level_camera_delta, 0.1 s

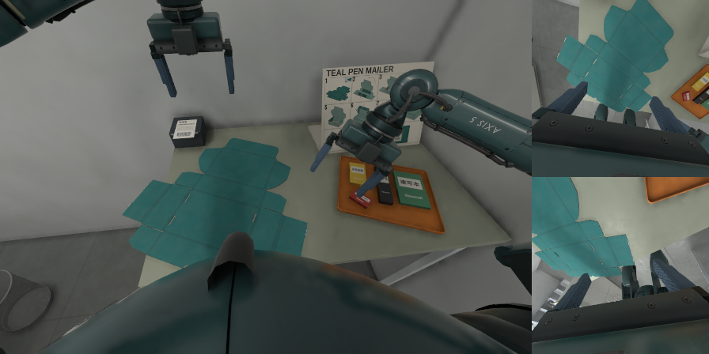R 165 352 293, -38 91 -17, 88 30 -38, 110. L -133 200 412, 0 100 0, 99 0 12, 110. Base. Head -7 50. Camera 548, 0 76 65, 100 0 0

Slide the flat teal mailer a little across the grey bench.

R458508497501497491500 L500500500 B500500500
